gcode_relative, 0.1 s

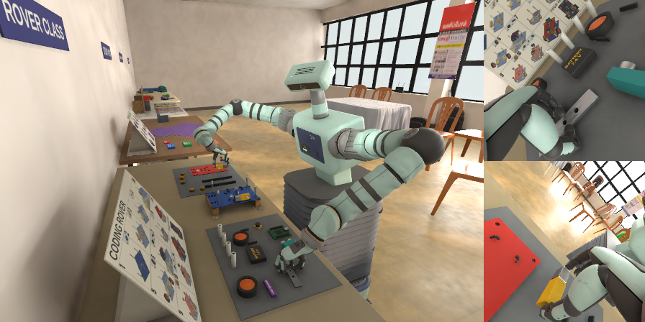R 468 -319 56, 0 1 -100, -100 -1 0, 41, tips 13 3 105, 13 75 105, 6 38 53. L 476 426 -3, 0 0 -100, -99 12 0, 8, tips 15 -25 90, 15 -53 91, 5 -37 56. Base. Camera 793 921 560, -31 -88 -35, -94 34 -1

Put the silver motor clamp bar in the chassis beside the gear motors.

T1 G91 G1 X0.7 Y14.0 Z19.7 A0.1 B-0.1 C9.5 S25.7
T2 G91 G1 X-0.3 Y-0.1 Z1.3 A0.0 B0.0 C0.0 S0.0
